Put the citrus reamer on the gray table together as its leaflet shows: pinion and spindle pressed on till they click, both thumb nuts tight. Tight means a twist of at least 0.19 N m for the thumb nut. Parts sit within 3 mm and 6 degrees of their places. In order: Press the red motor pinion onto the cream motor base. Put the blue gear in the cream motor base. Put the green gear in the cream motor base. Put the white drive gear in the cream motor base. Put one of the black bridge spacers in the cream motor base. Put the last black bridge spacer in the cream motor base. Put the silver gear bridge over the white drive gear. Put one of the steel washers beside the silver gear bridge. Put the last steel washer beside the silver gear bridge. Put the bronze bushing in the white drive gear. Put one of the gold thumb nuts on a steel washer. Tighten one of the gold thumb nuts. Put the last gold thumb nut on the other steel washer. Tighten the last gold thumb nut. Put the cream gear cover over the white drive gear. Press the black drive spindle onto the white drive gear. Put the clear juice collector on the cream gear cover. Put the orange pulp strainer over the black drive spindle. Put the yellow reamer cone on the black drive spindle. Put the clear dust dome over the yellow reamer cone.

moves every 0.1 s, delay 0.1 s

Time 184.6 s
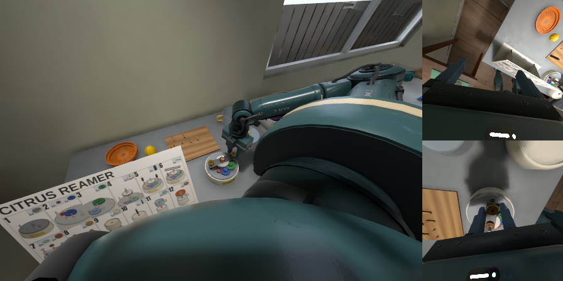C547 R523621339500600500583499445031e591539327 L360533265500600500573500568110e379511200 E458548

R500500500500444500500
R500500500501444500500
R500500500501444501500
R500500500500444501500
R500500500500445500500
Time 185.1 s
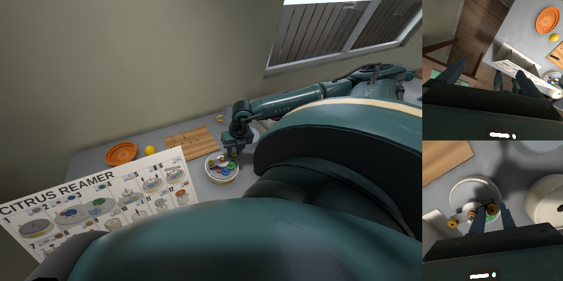C547 R523621339500600500590500544031e591538327 L360533265500600500573500568110e379511200 E458548

R500500500501445500500
R500500500501444500500
R500500500500444500500
R500500500500444501500
R500500500500444501500
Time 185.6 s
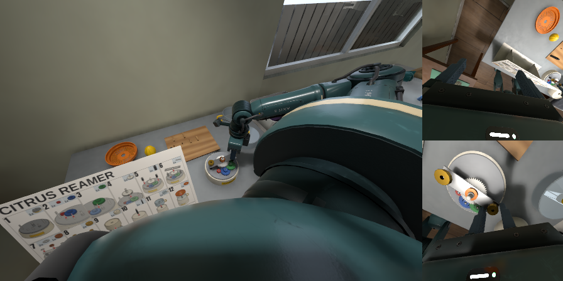C547 R523621339501600499508501600031e591539327 L360533265500600500573500568110e379511200 E458548

R500500500500445500500
R500500500500444500500
R500500500501444501500
R500500500501445501500
R500500500500445500500
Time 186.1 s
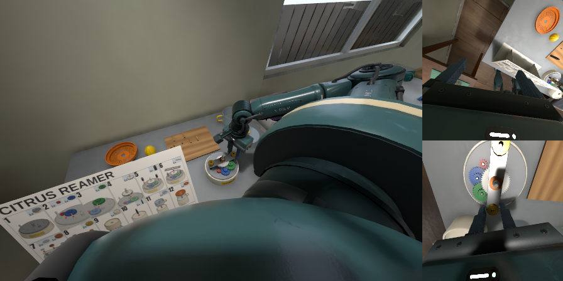C547 R523621339500600500419500558031e591538327 L360533265500600500573500568110e379511200 E458548

R500500500500444500500
R500500500500444500500
R500500500501444500500
R500500500500444501500
R500500500500444501500
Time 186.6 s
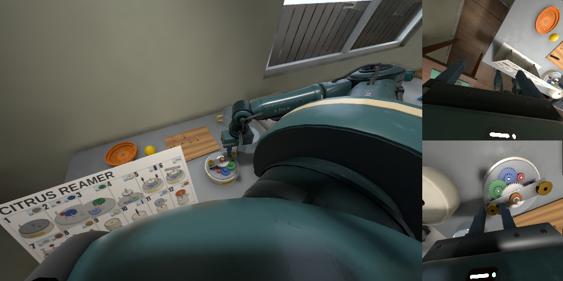C547 R523621339501600500405500470031e591539327 L360533265500600500573500568110e379511200 E458548

R500500500501444500500
R500500500501448500500
R500500500500468500500
R500500500500488500500
hold
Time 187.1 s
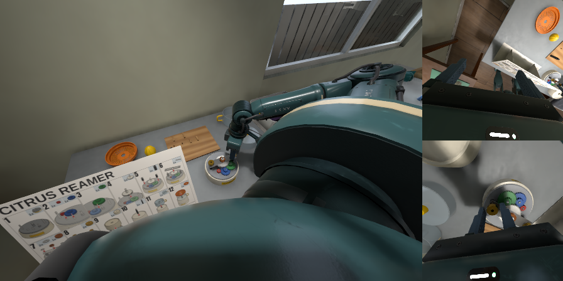C547 R523621339500600499464500407031e591539327 L360533265500600500573500568110e379511200 E458548

hold
R500500500500524500469
R500500500500546500500
R500500500499555500500
R500501500499556500500
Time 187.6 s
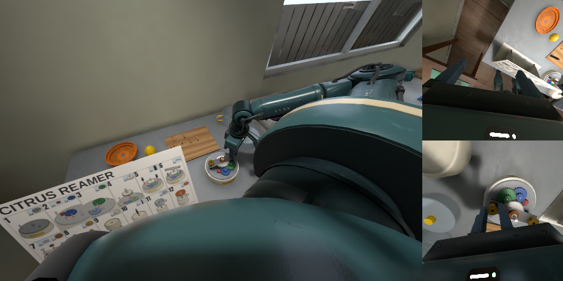C547 R523621339500600500430500428024e591539327 L360533265500600500573500568110e379511200 E458548

R500501500499556499500
R500501500499556499500
R500501500499556500500
R500501500500556500500
R500501500500556500500
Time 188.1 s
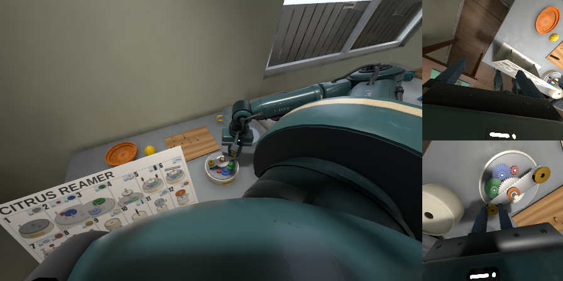C547 R523621339500600499403501524024e591539327 L360533265500600500573500568110e379511200 E458548

R500501500500555500500
R500501500499556499500
R500501500499556499500
R500501500500556500500
R500501500500555500500
